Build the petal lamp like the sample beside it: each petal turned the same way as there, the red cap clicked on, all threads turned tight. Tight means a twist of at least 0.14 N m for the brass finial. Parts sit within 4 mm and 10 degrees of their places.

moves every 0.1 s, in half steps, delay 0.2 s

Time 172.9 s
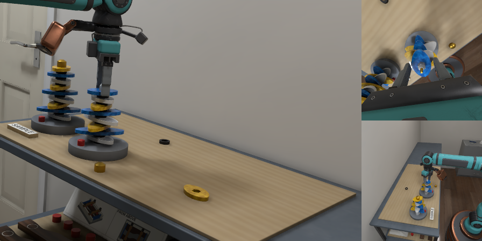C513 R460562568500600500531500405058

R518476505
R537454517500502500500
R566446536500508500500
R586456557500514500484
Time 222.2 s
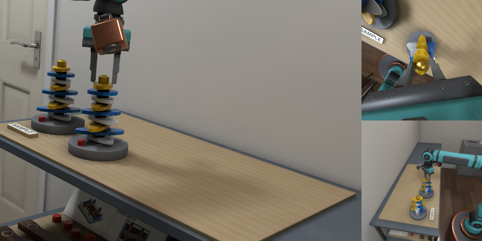C513 R461555568500600500600500505050

R479420482500500500530
R466406469
R457414463
R461434465
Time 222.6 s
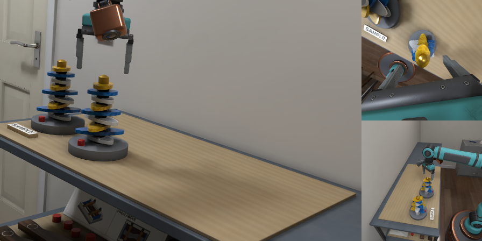C513 R459546566500600500600500505110

R476462477
hold
hold
hold
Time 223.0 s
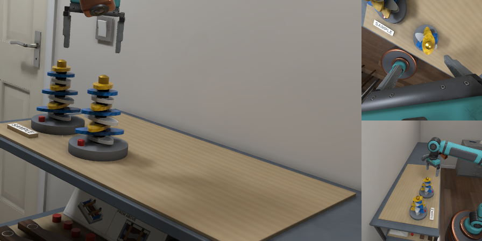C513 R453535561500600500600500505110

hold
hold
hold
hold
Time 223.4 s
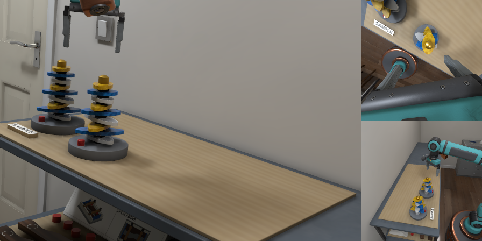C513 R453535561500600500600500505110

hold
hold
hold
hold
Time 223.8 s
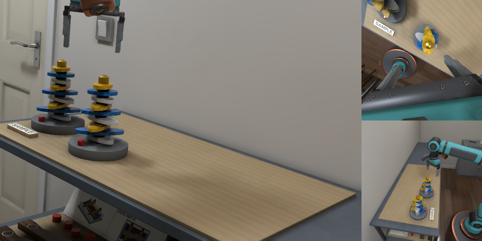C513 R453535561500600500600500505110

done
